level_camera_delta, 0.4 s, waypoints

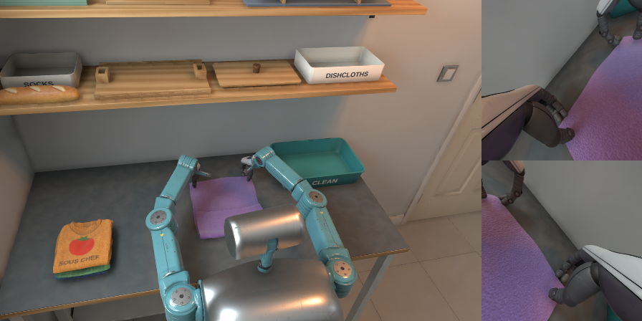R 102 1128 1231, 0 100 0, -46 0 89, 24, tips 15 27 125, 21 66 126, 4 66 126. L -129 1128 1174, 1 100 0, -1 0 -100, 24, tips 15 -27 124, 21 -66 125, 4 -66 125. Base. Camera 1950, 4 64 77, 100 -7 0

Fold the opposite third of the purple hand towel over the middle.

R501504496t500500500i500501500m500500500 L501504497500500500501t500500500i500500500m500500500
